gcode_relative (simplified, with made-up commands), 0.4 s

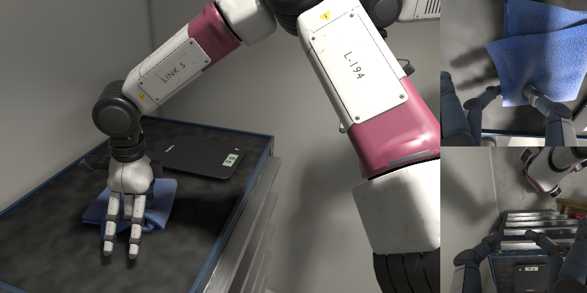R 489 -50 1113, 0 0 -100, -73 68 0, 40, tips 0 -30 145, 23 102 129, 0 28 146, -23 102 129. L 500 452 992, 8 -6 -99, 83 -55 10, 27, tips 0 26 144, 23 -101 130, 0 -18 145, -23 -101 130. Camera -31 522 1425, 80 -36 -48, -41 -91 0

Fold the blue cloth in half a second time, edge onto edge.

T1 G91 G1 X0.0 Y0.0 Z0.0 A0.0 B0.0 C0.0 S40.4
T2 G91 G1 X3.8 Y0.4 Z5.1 A-1.1 B-1.7 C0.0 S37.2
T2 M100 (thumb) 0.0 3.2 0.7
T2 M100 (middle) 0.0 -1.8 -0.2
T2 M100 (ring) 0.0 -0.5 0.0
